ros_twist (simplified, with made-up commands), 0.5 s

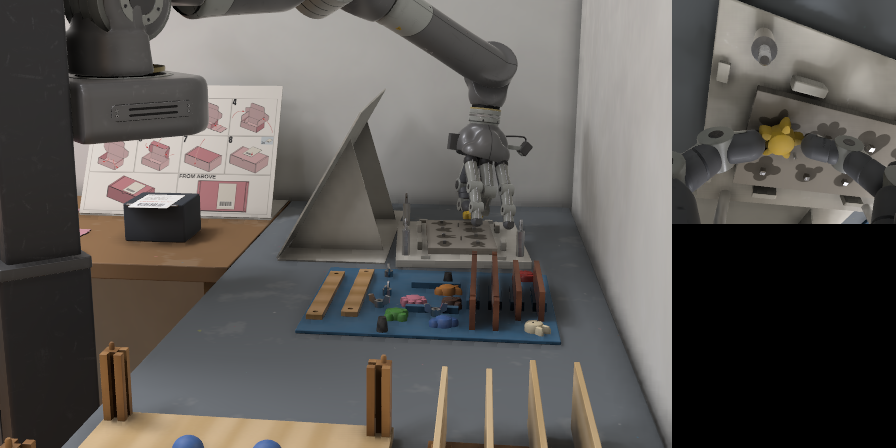R 757 29 45, -17 -5 -98, -38 -92 11, 29, tips 0 -28 157, 30 110 168, 0 24 160, -30 111 168. Base. Camera -451 -1319 453, 54 81 -23, 83 -55 -1

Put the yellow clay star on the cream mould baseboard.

twist: {linear: {x: 0.002, y: 0.000, z: -0.003}, angular: {x: -0.04, y: -0.03, z: -0.01}}
gripper: {position: 0.014}
thumb: {thumb_x: 0.000, thumb_y: 0.000, thumb_z: 0.000}
index: {index_x: 0.000, index_y: 0.000, index_z: 0.000}
middle: {middle_x: 0.000, middle_y: 0.000, middle_z: 0.000}
ring: {ring_x: 0.000, ring_y: 0.000, ring_z: 0.000}
cmd_vel: {linear: {x: 0.000, y: 0.000}, angular: {z: 0.000}}
